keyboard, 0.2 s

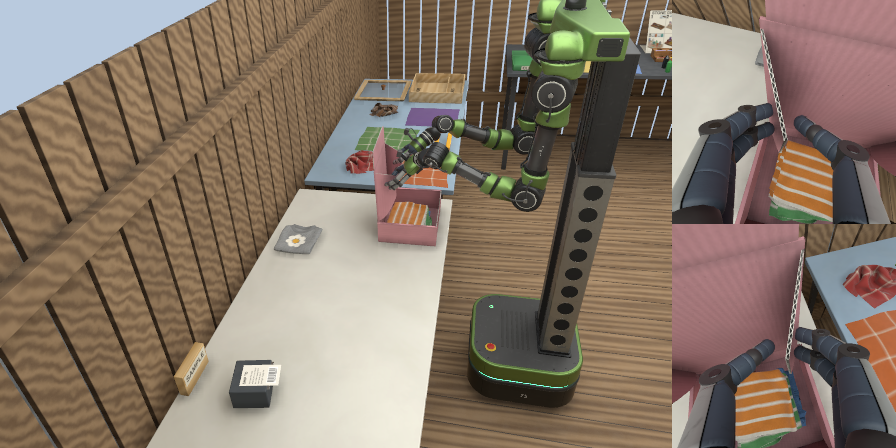R 189 1039 1974, -68 67 31, 41 0 91, 21, tips 0 -19 146, 12 20 147, -12 18 147. L 141 1038 1786, -74 67 6, 8 -1 100, 21, tips 0 20 146, 12 -19 147, -12 -18 146. Base. Camera 1299, -4 56 82, 100 7 0

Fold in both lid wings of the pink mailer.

R> a11 w3 x3 L> a10 w3 x3
